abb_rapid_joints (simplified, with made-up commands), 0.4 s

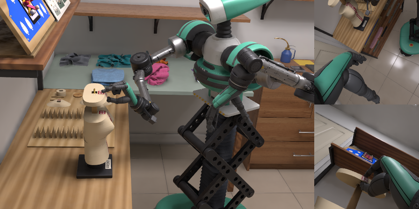R joints 74 9 -99 82 -58 -92 103, 599 67 329, 99 -10 1, 0 6 100, 5, tips 16 32 124, 16 58 126, 6 45 63, -10 43 56, -22 42 51. L joints 70 97 -41 97 108 -102 -43, 338 494 362, -23 27 -93, -60 72 36, 96, tips 15 12 123, 21 -106 124, 4 -106 125, -13 -107 122, -28 -104 102. Torso joints 284. Base. Camera 1071 1352 910, -43 -80 -41, -89 45 6
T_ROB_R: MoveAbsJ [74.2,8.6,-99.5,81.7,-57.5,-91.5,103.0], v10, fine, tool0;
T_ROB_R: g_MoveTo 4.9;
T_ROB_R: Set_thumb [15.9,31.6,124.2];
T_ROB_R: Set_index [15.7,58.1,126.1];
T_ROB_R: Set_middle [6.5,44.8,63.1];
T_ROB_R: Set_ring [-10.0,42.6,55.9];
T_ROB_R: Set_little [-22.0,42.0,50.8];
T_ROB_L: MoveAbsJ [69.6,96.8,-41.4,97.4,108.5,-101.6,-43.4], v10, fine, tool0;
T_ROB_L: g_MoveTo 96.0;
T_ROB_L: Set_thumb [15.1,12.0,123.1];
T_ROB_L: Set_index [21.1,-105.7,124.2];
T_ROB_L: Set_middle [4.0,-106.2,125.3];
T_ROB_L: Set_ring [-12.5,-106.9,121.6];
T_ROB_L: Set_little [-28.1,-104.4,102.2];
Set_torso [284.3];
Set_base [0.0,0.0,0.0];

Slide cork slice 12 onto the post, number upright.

T_ROB_R: MoveAbsJ [74.4,8.1,-101.0,80.8,-56.9,-92.5,104.1], v20, fine, tool0;
T_ROB_R: g_MoveTo 7.1;
T_ROB_R: Set_thumb [16.3,29.5,124.3];
T_ROB_R: Set_index [15.6,60.3,126.3];
T_ROB_R: Set_middle [6.4,44.3,63.7];
T_ROB_R: Set_ring [-10.5,42.1,56.5];
T_ROB_R: Set_little [-21.5,41.6,51.0];
T_ROB_L: MoveAbsJ [69.5,96.8,-41.5,97.4,108.5,-101.6,-43.4], v10, fine, tool0;
Set_base [0.0,-0.1,0.0];
